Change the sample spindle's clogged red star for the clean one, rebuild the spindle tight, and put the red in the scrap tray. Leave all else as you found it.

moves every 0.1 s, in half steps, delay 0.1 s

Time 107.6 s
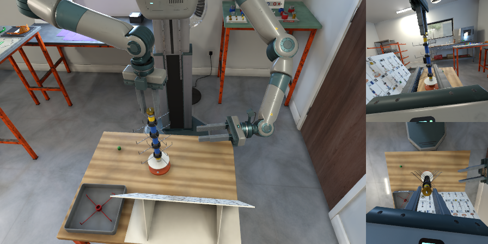C545 R468639404500600500600500496038e392549434 L511672406400500491491500600044e600616474

R497498502499360498500
R498498501500362500500
R500498503500362500500
R500498503500360500500
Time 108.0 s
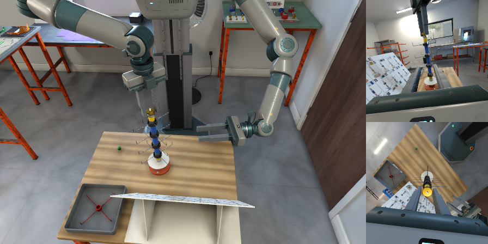C545 R468639404500600500571500571038e391549434 L511672407400500491491500600044e600616474

R498498501500360500500
R497498502500360500500
R497498502500362500500e500504500
R498498504500362500500
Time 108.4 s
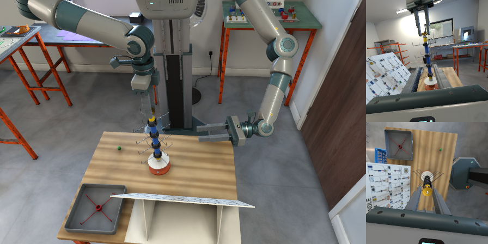C545 R468639404500600500495500600038e391550434 L511672406400500491491500600044e600616474

R498500504500360500500
R498500504500360500500
R497498502500360500500e506504498
R498498501500360500500
